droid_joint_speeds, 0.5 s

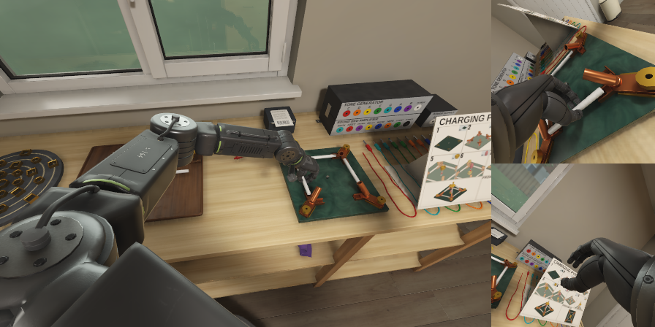R joints 86 92 -81 126 64 -19 30, 511 -289 371, 58 27 -76, 69 32 64, 28, tips 13 19 105, 20 59 105, 5 60 105, -8 34 55, -18 33 50. L joints 70 33 -95 76 72 -33 -1, 608 109 47, 7 5 -100, -67 74 -1, 7, tips 13 -28 104, 20 -48 105, 5 -49 105, -8 -35 48, -18 -34 44. Torso joints 741. Base. Head 32 48. Camera 120 41 630, 57 36 -74, 53 -85 0

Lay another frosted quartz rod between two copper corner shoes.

[0.00, 0.00, 0.00, 0.00, 0.00, 0.00, 0.00, 0.65, 0.000, 0.000, 0.000, 0.000, 0.000, 0.000, 0.000, 0.000, 0.000, 0.000, 0.000, 0.000, 0.000, 0.000, 0.000, -0.03, -0.02, -0.01, -0.03, -0.04, 0.03, 0.01, 1.00, 0.000, 0.000, 0.000, 0.000, 0.000, 0.000, 0.000, 0.000, 0.000, 0.000, 0.000, 0.000, 0.000, 0.000, 0.000, 0.000, 0.000, 0.000, 0.000, 0.00, 0.00]
